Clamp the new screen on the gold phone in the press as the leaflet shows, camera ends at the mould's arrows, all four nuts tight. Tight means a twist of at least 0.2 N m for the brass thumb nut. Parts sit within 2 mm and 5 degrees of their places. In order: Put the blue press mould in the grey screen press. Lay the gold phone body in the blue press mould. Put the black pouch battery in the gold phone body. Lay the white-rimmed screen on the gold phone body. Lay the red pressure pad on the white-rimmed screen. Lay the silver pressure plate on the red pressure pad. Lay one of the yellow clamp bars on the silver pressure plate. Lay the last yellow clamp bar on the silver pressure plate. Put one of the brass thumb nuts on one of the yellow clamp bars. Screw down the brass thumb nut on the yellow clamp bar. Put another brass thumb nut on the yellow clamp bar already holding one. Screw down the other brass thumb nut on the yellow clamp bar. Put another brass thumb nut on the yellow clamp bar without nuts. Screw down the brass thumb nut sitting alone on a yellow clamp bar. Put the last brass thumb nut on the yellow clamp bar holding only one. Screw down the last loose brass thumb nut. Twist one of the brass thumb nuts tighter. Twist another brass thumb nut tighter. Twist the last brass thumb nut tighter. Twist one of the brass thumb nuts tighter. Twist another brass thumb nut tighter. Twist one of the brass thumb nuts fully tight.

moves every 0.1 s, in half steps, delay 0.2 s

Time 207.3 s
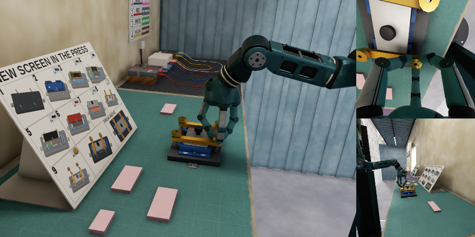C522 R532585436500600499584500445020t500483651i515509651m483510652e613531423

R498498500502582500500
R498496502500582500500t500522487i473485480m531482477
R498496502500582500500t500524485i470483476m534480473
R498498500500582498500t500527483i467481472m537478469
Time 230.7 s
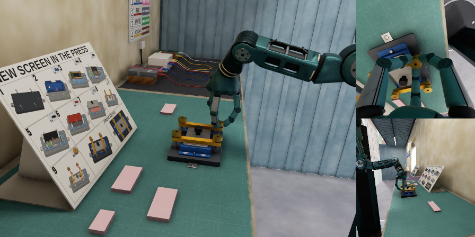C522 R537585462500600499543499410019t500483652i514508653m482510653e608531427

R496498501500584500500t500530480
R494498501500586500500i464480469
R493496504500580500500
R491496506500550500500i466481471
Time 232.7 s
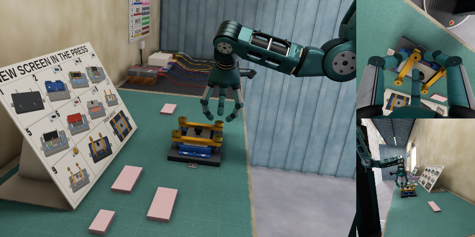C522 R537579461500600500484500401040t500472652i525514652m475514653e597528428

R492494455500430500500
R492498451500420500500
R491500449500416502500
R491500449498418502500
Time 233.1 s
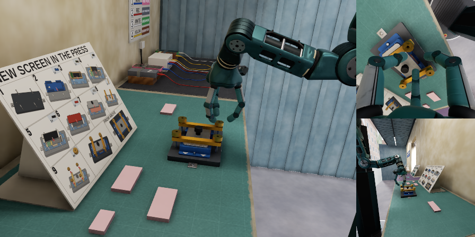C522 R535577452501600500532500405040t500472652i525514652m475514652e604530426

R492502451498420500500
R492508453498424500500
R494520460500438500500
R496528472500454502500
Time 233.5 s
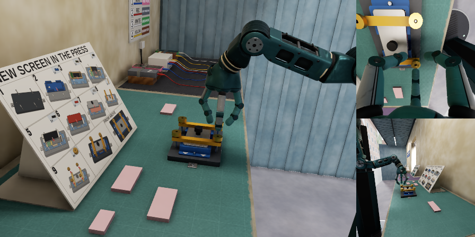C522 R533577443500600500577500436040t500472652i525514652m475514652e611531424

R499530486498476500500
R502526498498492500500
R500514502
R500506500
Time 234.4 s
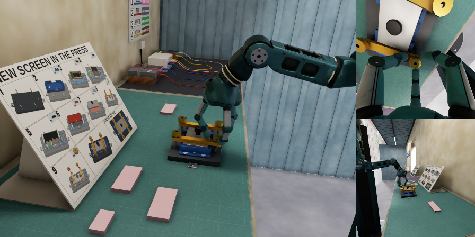C522 R532584436500600500595500467040t500472652i525514652m475514652e615531424

R500500500500506500500t500512500i490494500m510494500
R500498500500506500500t500507500i490494500m499500500
R500498500500510500500t500509495i489494493m514492492
R500500500500520500500t500517489i479488484m525485483
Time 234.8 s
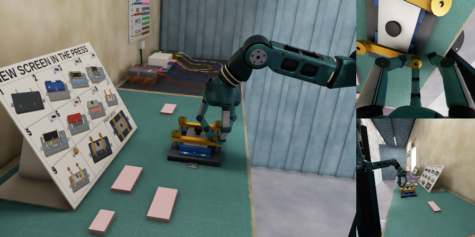C522 R532584436500600500593500464023t500481653i517510653m481511653e614531424

R500500500500534500500t500521486i475486480m530483479
R500498498500556500500t500522487i475486481m531482479
R500496498500574500500t500523485i472484478m534480475
R500496498500580500500t500525484i468482474m537479471
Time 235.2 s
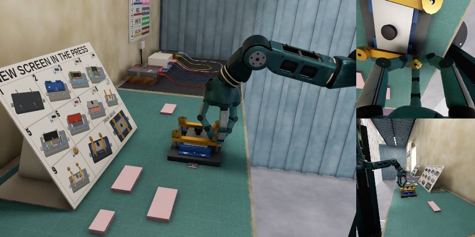C522 R532585437500600500587500450020t500483651i514508651m481511652e613531423

R500498498500582500500t500526483i467481472m538478469
R498498498500584500500
R497498497500584500500t500525484m537478470
R497498495500584500500t500522486
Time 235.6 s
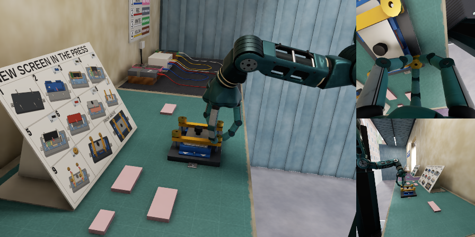C522 R532585437500600500546500411019t500485650i515508651m481511652e607530423

R496498491500578498500t500520487i466482472
R493496487500548500500t500515491i466482473m540478469
R490498484498518500500t500515489
Rt500513491
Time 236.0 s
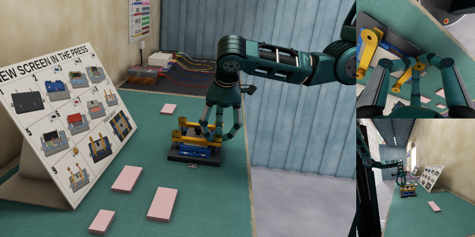C522 R533585439500600501487501401015t500494646i515508651m479512653e597528422

R488498480t500512492
Rt500506496i474485481m532482479
R488498480498496500500t500502499i490494495m512493495
R488496480498494500500t500499500i501500500m500500501
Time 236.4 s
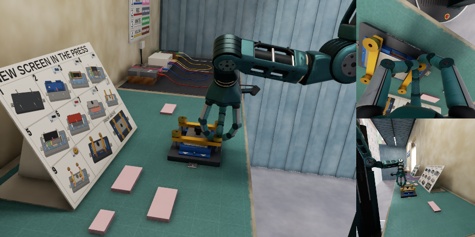C522 R534584439500600501479501402010t500499642i514508651m480512653e595528422

R488496482496492501500t500499500m499500500
R488498484496492501500t500500499i500500499m499501499
R492502491498492500500t500502498i500500499m499501499
R492500493498490500500t500496499i504502499m496502499
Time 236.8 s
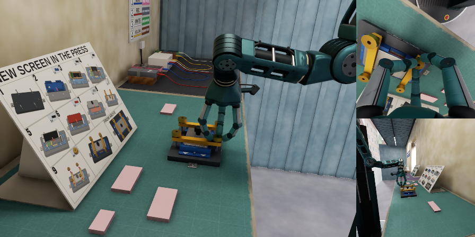C522 R533584437500600501482501402018t500494645i517510652m478513654e595528422

R493494495496484501500t500482504i511507501m492505500
R493488497498476500500t500470506i517510501m488507500
R500482500500474500500t500470505i518510501m485508500
R504478499500474500500t500477502i516509500m484509499
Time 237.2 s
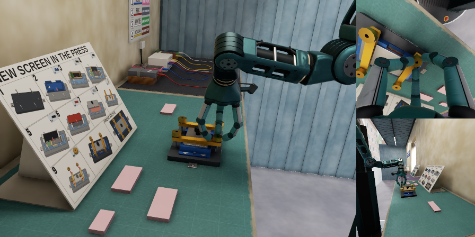C522 R532583436500600501488501401025t500489646i519511651m475514653e596528422

R504474499500482500500t500482501i515509500m484509500
R501468494500492500500t500483501i515509500m484509500
R495458477500488500500t500483501i516509500m484509500
R491450457500476500500t500484500i514508500m486508500
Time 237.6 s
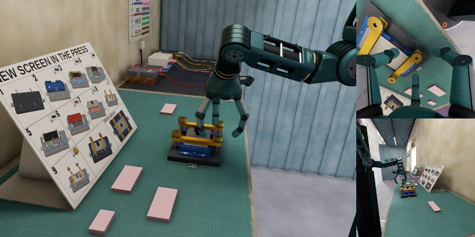C522 R532579436500600500506500400077t500454652i540523652m458524653e599529422

R491446437500466500500m493504500
R492446424500460498500
R491452426498460498500
R491460439498466500500m500500499
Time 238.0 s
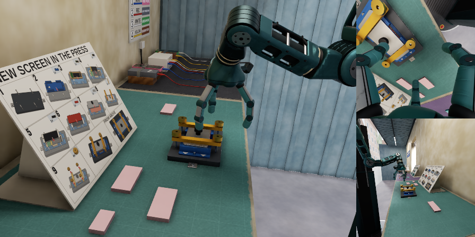C522 R531568428500600501523501403122t500431653i559534653m439535653e598529420

R492470453498474500500
R495480468500482498500
R499488484500490500500
hold
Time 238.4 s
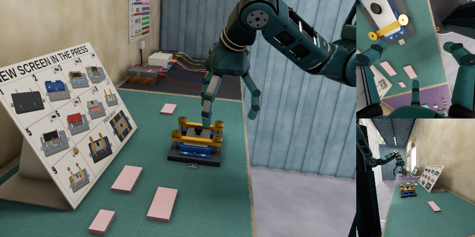C522 R529559414500600500547500412124t500430652i560535653m439535652e595528416

R500500500
R500500500
hold
hold
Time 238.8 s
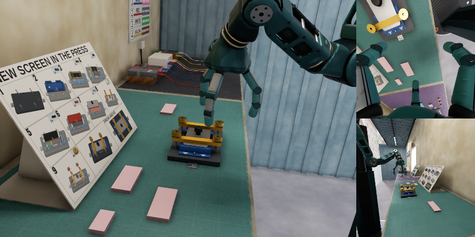C522 R529557412500600500551501414124t500430652i560535653m439535652e595527415

hold
hold
hold
hold
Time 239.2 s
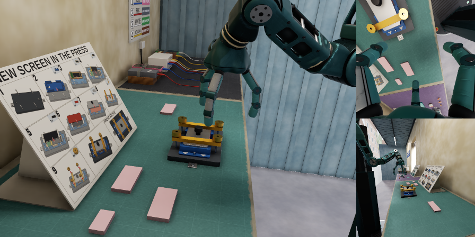C522 R529557412500600500551500414124t500430652i560535653m439535652e595527415

hold
hold
hold
hold
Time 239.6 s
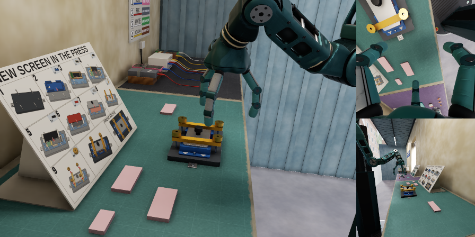C522 R529557412500600500551500414124t500430652i560535653m439535652e595527415

done
